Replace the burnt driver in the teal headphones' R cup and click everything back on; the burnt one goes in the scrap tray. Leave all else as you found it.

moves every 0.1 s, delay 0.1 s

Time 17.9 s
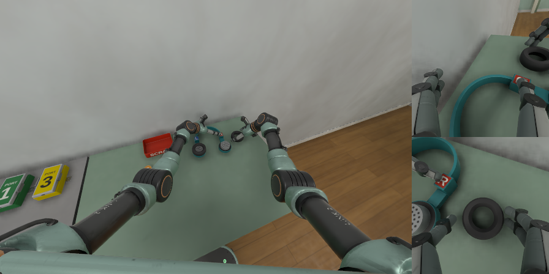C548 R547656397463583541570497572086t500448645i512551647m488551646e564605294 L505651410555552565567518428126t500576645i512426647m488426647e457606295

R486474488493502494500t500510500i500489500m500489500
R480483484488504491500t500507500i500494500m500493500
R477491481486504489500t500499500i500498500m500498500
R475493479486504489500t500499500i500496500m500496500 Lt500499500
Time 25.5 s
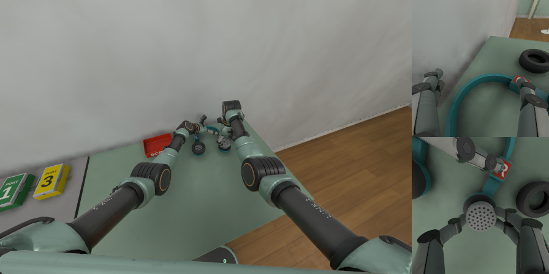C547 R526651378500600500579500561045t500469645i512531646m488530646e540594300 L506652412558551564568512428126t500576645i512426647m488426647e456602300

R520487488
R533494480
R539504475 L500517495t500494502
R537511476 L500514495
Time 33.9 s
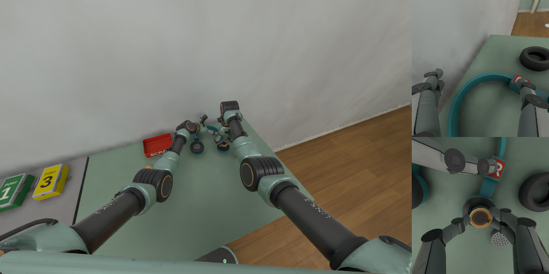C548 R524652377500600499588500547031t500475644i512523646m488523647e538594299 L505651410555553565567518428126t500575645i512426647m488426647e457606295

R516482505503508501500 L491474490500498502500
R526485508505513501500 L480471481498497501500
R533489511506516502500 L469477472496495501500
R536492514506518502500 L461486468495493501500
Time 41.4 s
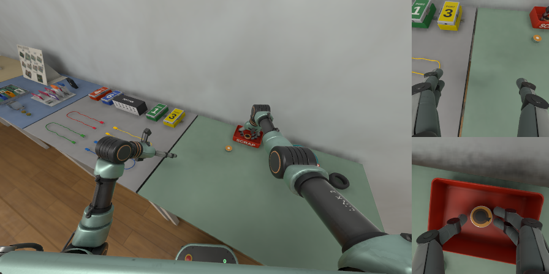C548 R563659398501597524598504480046t500468645i512531647m488531647e560588305 L445628345524578557592500461126t500575645i512426647m488426647e414628249

R497467495501500500500
R491463491502501501500t500498500i500502500m500502500
R481471484504502501500
R473484479506502501500
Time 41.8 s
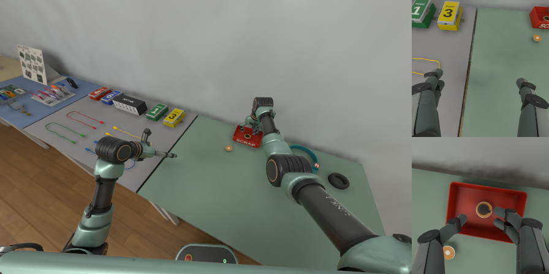C548 R560646396501596527598505479048t500467646i512532647m488532647e559594301 L445628345524578557592500461126t500575645i512426647m488426647e414628249

R469494475505502502500
R469496475502502502500
R469500476497502501500
R471502479489502501500
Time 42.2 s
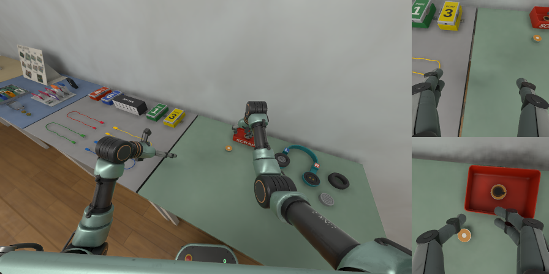C548 R548643386499595531597509476050t500466646i512533647m488533647e551607291 L446628345524578557592500461126t500575645i512426647m488426647e414628250

R473505481484502500500
R476506483482502500500
R477510484483502500500
R483514487488502500500
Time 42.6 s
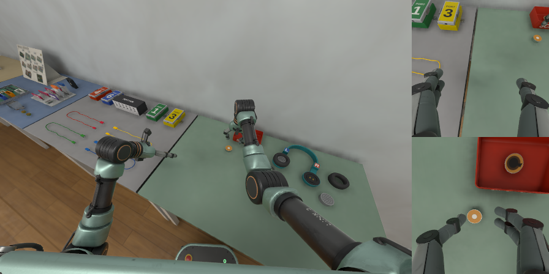C548 R536646378500600510596503472050t500466646i512533647m488533647e544604293 L446628345524578557592500461126t500575645i512426647m488426647e414628250

R489518491492501500500
R495518495
R499515497
R500508498
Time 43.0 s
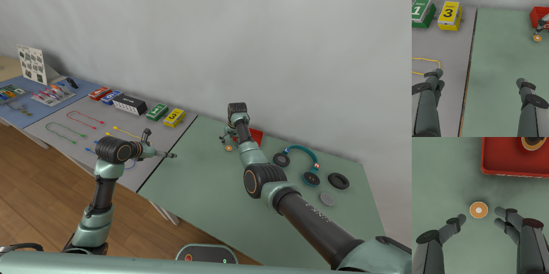C548 R532654375500600500596499471050t500466646i512533647m488533647e542599296 L446628345524578557592500461126t500575645i512426647m488426647e414628250

R501501499
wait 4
R501499499
hold
hold
R499503501
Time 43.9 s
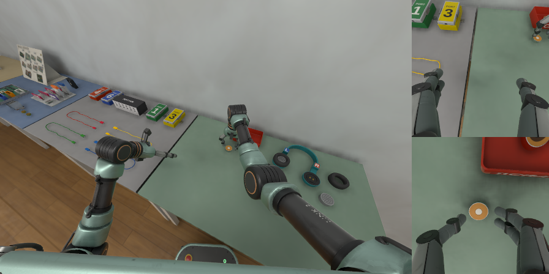C548 R532655375500600500596500471050t500466646i512533647m488533647e542600295 L446628345524578557592500461126t500575645i512426647m488426647e414628250

R498508502t500501500m500499500
R499511501t500506499i500496499m500496499
R500511500t500502500i500498500m500498500
Rt500507498i500494499m500494499
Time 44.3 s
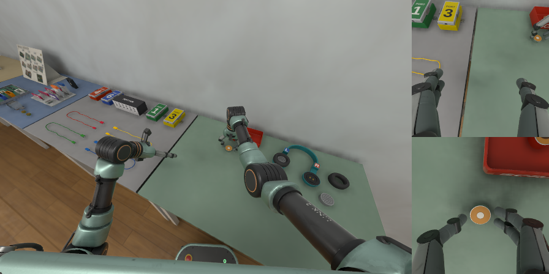C548 R531659375500600500596500471046t500468645i512531646m488531646e542599296 L446628345524578557592500461126t500575645i512426647m488426647e414628250

Rt500499500i500500501m500500501
Rm500501500
R500500498t500503501i500496500m500496500
Rt500504501i500495500
Ri500495500m500495500
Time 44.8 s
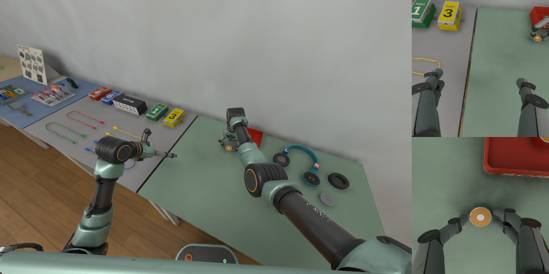C548 R531660376500600500596500471043t500470645i512530647m488529647e542599296 L446628345524578557592500461126t500575645i512426647m488426647e414628250

R501499499t500505500i500495500m500495500
Rt500501500i500495500m500500501
Rt500502500i500499500m500499500
Rt500514495i500491497m500490497
Rt500526489i500482493m500480493
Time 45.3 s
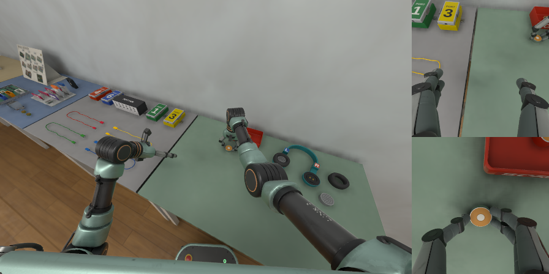C548 R531660376500600500596500471035t500473646i512524647m488526647e542599297 L446628345524578557592500461126t500575645i512426647m488426647e414628250

Rt500526489i500481493
Ri500481493m500481493
Rt500522491i500482494m500482494
Rt500517494i500485495m500485495
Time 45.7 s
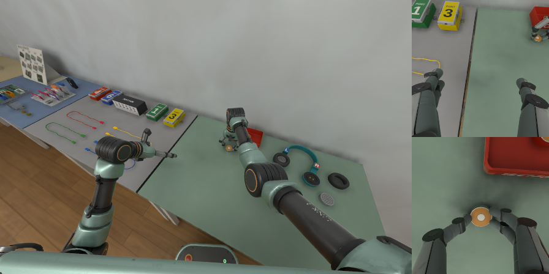C548 R531660376500600500596500471029t500477644i512523646m488524646e542599297 L446628345524578557592500461126t500575645i512426647m488426647e414628250

Rt500515495i500488497m500488497
Rt500516494
Ri500487496m500487496
R501497498t500518493i500485496m500485496
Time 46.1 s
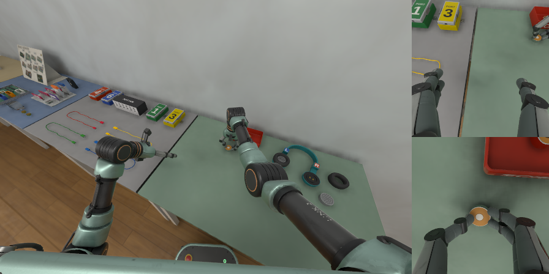C548 R531659376500600500596500471023t500480644i512520646m488521646e542599297 L446628345524578557592500461126t500575645i512426647m488426647e414628250

R501488497t500519492i500484495m500484495
R505474496t500521491
R511463493501500500500t500523490i500484494m500484494
R520463489505500500500
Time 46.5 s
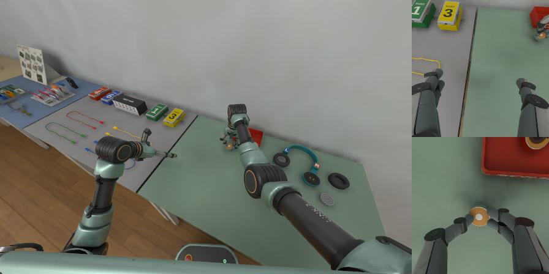C548 R533653375500600500596500471023t500480644i512519646m488520646e542599296 L446628345524578557592500461126t500575645i512426647m488426647e414628249

R527474485509500499500t500524489i500483494m500483494
R531483482512500499500
R537489479513500499500t500526488i500482493m500482493
R545492475515499498500
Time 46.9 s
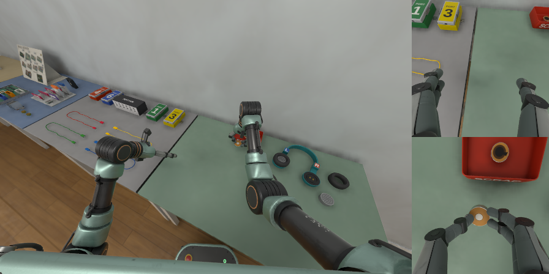C548 R544642369501599515596504471022t500480644i512519646m488520646e544609288 L446628345524578557592500461126t500575645i512426647m488426647e414628250

R549495473516499498500t500527487i500481493m500481493
R550496473516500498500t500528486i500480492m500480492
R550496474516500498500
R550497473516500499500t500529485i500479492m500479492
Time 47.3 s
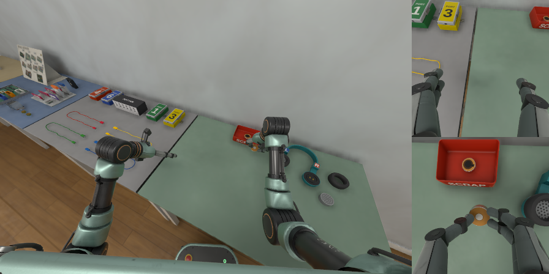C548 R564640359503593537596507473022t500480644i512519646m488520646e557624271 L446628345524578557592500461126t500575645i512426647m488426647e414628250

R549498473511499500500
R549499474t500531484i500478491m500478491
R548500476496500502500
R549501476489500504500t500532483i500477491m500477491
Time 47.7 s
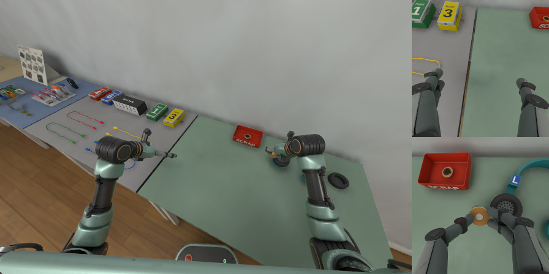C547 R584640349503588548596510475022t500480644i512519646m488520646e586626252 L445628346524578557592500461126t500575645i512426647m488426647e414628250

R550501476485499505500
R551501476484499505500
R549502476485500504500
R550503476485500504500
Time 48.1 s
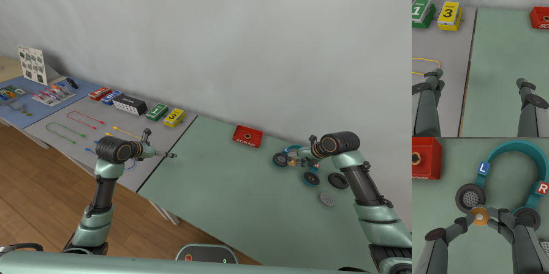C548 R605641339497596529596511473022t500480644i512519646m488520646e612610247 L445628346524578557592500461126t500575645i512426647m488426647e414628250

R548504476485500504500
R545504478485499504500
R534508483488499503500
R523512488492500502500
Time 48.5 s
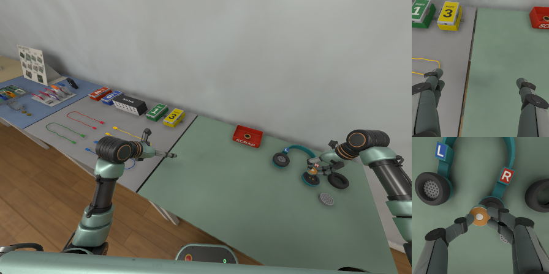C548 R624643330491599508595511471022t500480644i512519646m488520646e622599246 L445628346524578557592501461126t500575645i512426647m488426647e414628250

R512516492496500501500
R505516496
R501511498
hold
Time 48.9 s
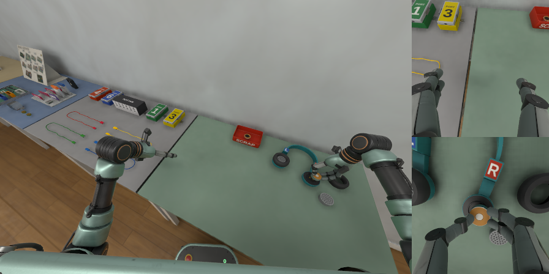C548 R629650327489599503595511471022t500480644i512519646m488520646e622599247 L445628346524578557592501461126t500575645i512426647m488426647e414628250

hold
hold
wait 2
R498498499
hold
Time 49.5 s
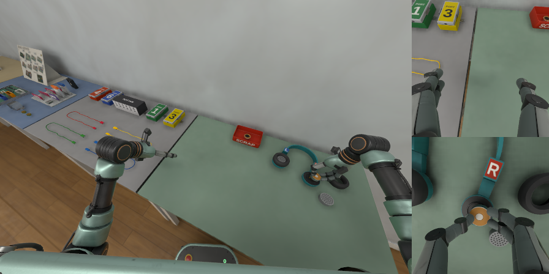C548 R629651327489599503595511471022t500480644i512519646m488520646e621600247 L445628346524578557592501461126t500575645i512426647m488426647e414628250

hold
R499499499
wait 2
R497501500
R495503500
R495504500
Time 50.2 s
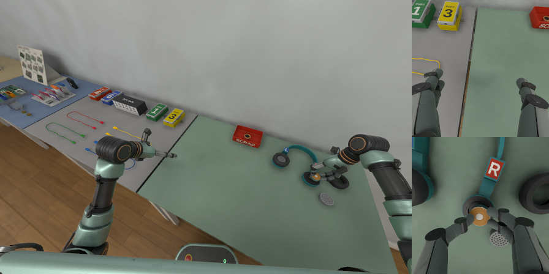C548 R629651327489599503595511471022t500480644i512519646m488520646e621600247 L445628346524578557592501461126t500575645i512426647m488426647e414628250

R496505500
R498507499
R499508498
R500508498
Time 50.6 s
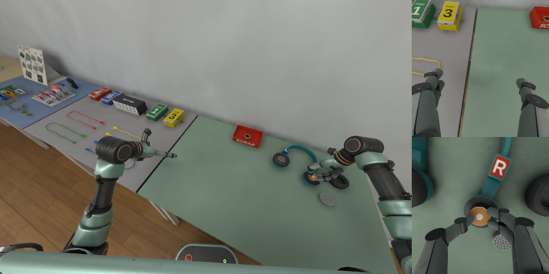C548 R627654328489599503595511471022t500480644i512519646m488520646e620602248 L445628346524578557592501461126t500575645i512426647m488426647e414628250

R501511497
R501514497
R501517497t500531484i500476490m500476490
R501518497
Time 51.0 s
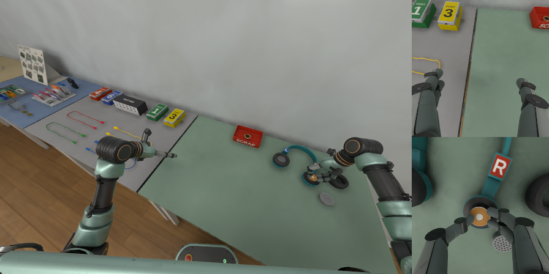C547 R628654328489599504595512471022t500480644i512519646m488520646e620603248 L446628346524578557592500461126t500575645i512426647m488426647e415629251

hold
hold
R501512498
R500505498
